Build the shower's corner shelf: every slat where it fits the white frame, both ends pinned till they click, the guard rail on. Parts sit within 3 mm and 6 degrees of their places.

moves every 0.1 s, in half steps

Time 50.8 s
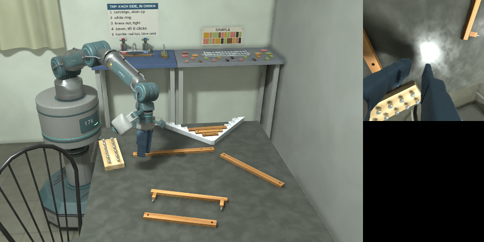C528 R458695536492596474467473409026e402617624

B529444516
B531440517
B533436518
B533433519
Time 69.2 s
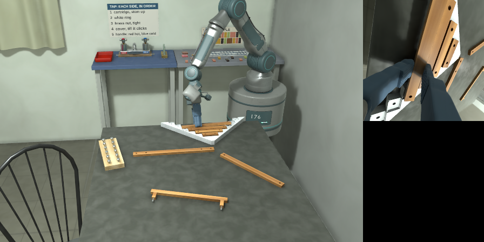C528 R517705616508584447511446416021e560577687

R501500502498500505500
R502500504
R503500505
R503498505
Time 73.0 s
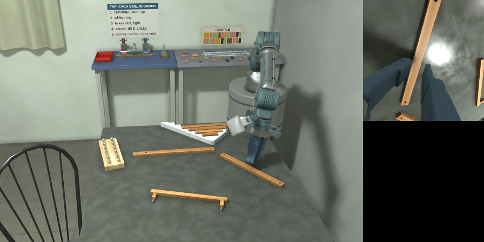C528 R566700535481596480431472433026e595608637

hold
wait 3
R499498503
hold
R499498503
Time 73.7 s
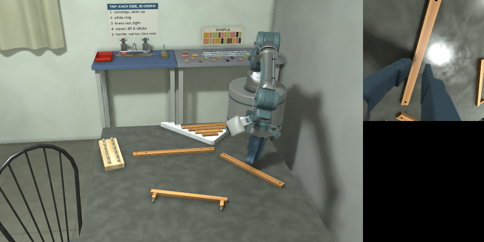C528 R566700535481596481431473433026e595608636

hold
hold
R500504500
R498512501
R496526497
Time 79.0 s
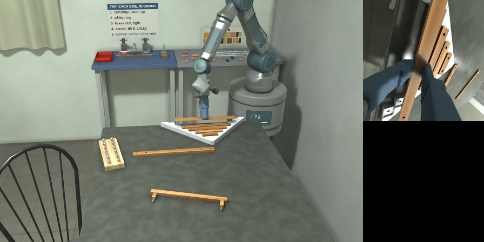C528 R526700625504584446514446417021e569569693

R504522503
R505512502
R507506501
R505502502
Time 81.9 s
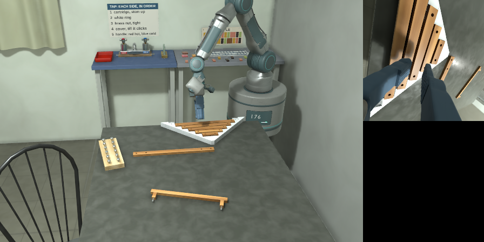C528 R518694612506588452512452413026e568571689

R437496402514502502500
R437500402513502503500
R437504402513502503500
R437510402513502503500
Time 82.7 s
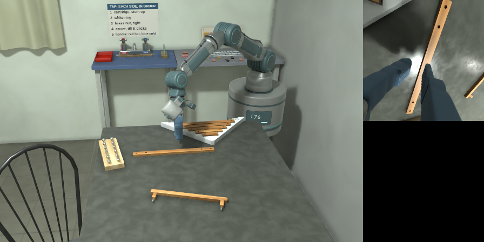C528 R493699573504596471511470405026e552603661

R465512444506502504500
R478506466
R491498487500500500500
R498496496
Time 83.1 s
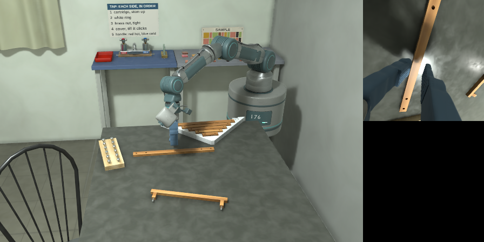C528 R489700567503596473511473404026e549618654

hold
hold
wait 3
R504496503
hold
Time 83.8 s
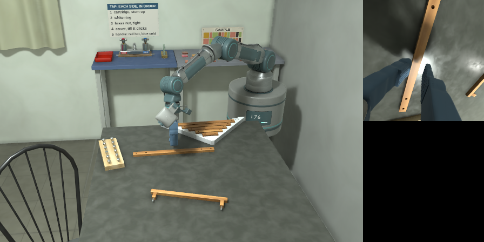C528 R489700567503596473511473404026e549618654

hold
R503496501
hold
hold
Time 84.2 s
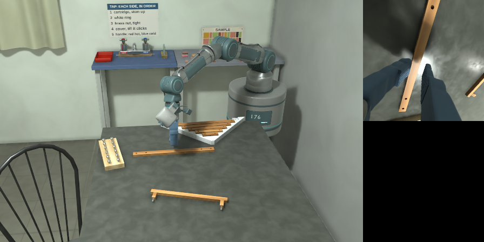C528 R489700567503596473511473404026e549618654

R503504501
R502512499
R503526496
R504534496
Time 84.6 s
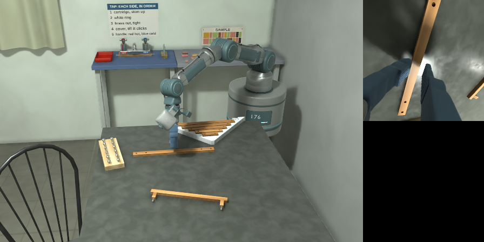C528 R489704566503596473511473404026e549620654

R504538496
R502532499
R501522502
R502512504
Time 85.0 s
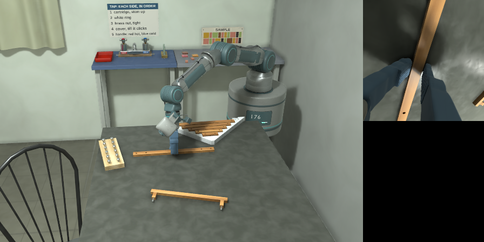C528 R489710565503596473511473404026e548624652

hold
R503500501
R503500501500500500474
hold
hold
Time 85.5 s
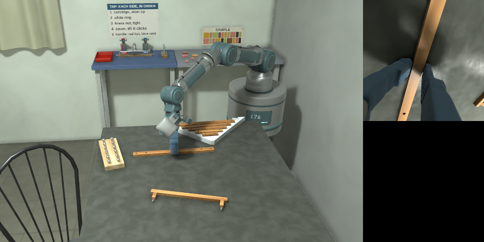C528 R489711565503596473511473404026e548625652

R503498501498500501500
hold
hold
R502498504
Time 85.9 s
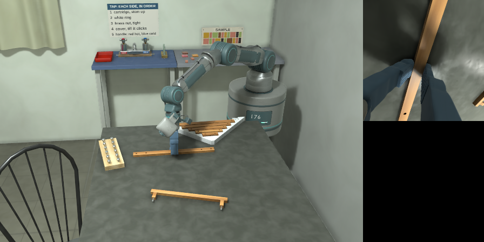C528 R489711565503596472511472405021e548624652

hold
hold
hold
R504490503
R504478503
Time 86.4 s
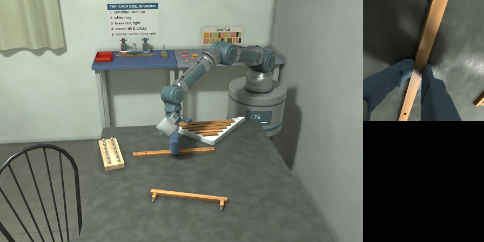C528 R489711565503596472511472405021e548623652

R504458504
R505444511
R515440526497500499500
R525444546494498501500
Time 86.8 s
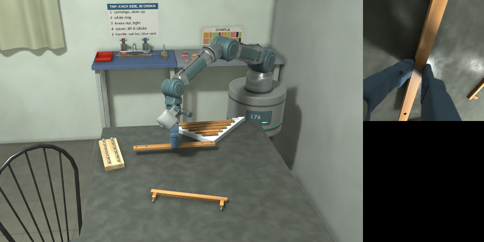C528 R490703566503596472511472405021e550616655

R540456570491498500500
R549468589490498498500
R557480599490500498500
R557486604490500498500
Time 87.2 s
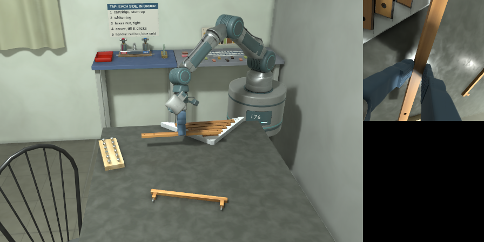C528 R499695583502594465512465407021e556593667

R559490605490498498500
R559494605488498499500
R558498603488498499500
R558502603489498496500
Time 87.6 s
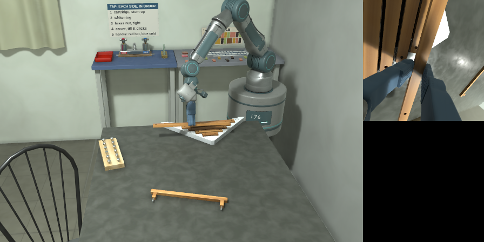C528 R510695603502590456513457411021e564577682

R557506604489498496500
R556508602490498498500
R554506594490498498500
R547504579493498499500
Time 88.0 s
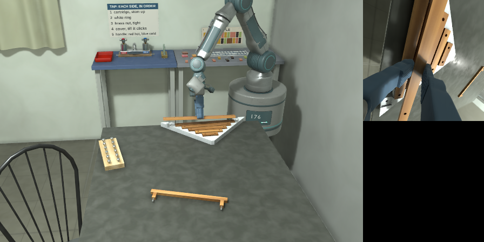C528 R521696623503586450513450415021e569569693

R533504557495498498500
R521502537497498499500
R511500517
hold
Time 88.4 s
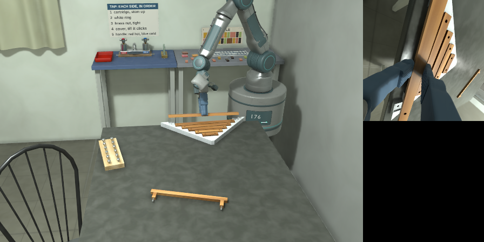C528 R525697632504585447513447416021e570567698

hold
hold
hold
R501512502497500499500
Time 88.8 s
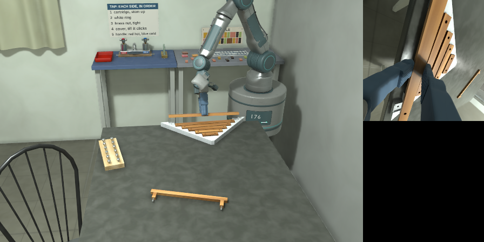C528 R525697631504585447513447416021e570567697

R501526502496500500500
R501530502
R502522504
R504512504
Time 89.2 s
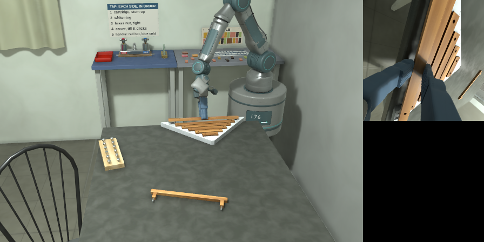C528 R525703632505584446513446417021e566570696

R506506504
R505502502
R505502502499500498500
R503502501
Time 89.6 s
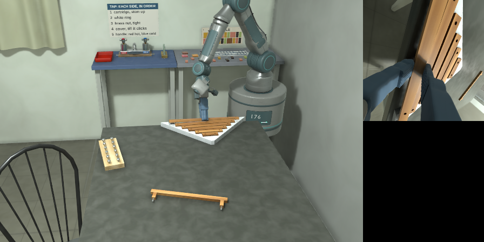C528 R526704632505584446513446417021e566570695

R503502501500500496500
R501502502
R502502504
R500500504
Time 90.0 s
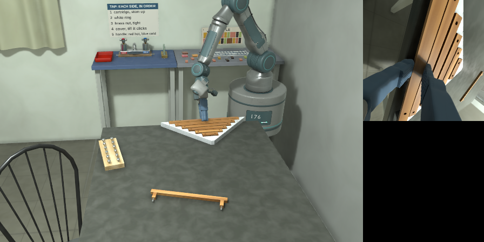C528 R526705632507584446512446417021e564571695

R500498504
R500498504
hold
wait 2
R501498502500500500510
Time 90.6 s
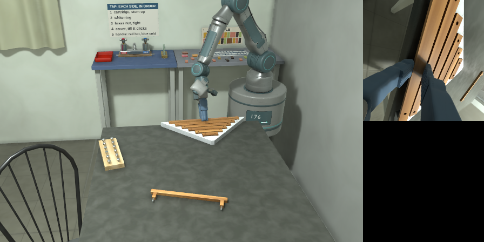C528 R526705632507584446512446417021e564571695

R501498502500500500505
hold
hold
hold
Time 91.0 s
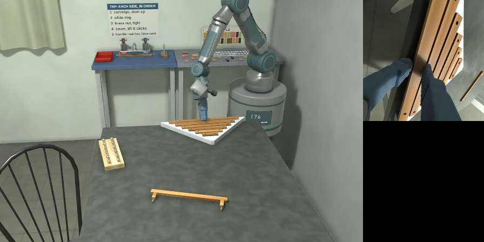C528 R526705632507584446512445417026e564571695

hold
R502494504
R502484504
R504468500
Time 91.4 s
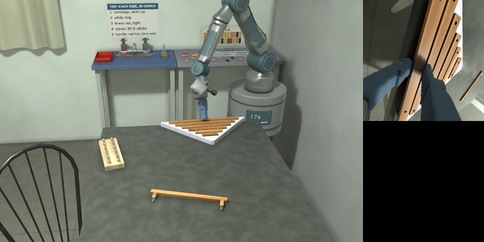C528 R526704632507584446512446417026e565571695

R511452495500498500500
R526442485500494500493
R542440472500488500500
R558450460500484500500
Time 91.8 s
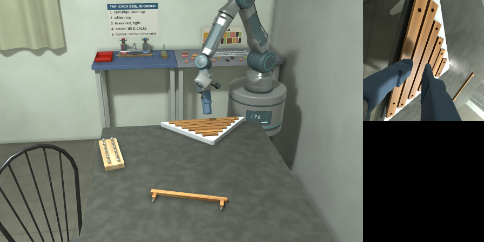C528 R531693628510584447516446418019e573566698

R568462452500482500500
R563476457500484500500
R546486470498488501500
R526492485497492499500
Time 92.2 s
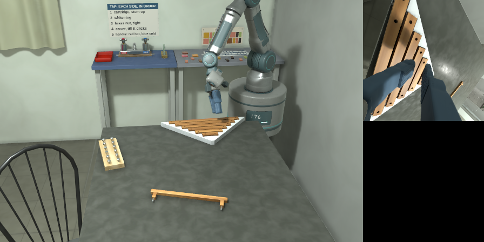C528 R542689620514584448525446420019e579564696

R511496495
hold
hold
hold
hold
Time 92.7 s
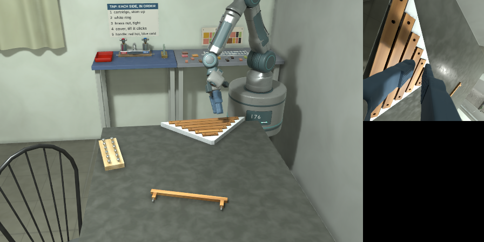C528 R543689620515584447525445420019e579564696

B500497501
B500492503
B500485506
R501498502 B500479509
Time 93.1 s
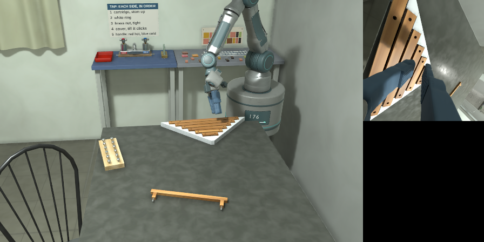C528 R540689619516584448526445420019e577564696

B500472512
B500466514
B500460517
B501455519
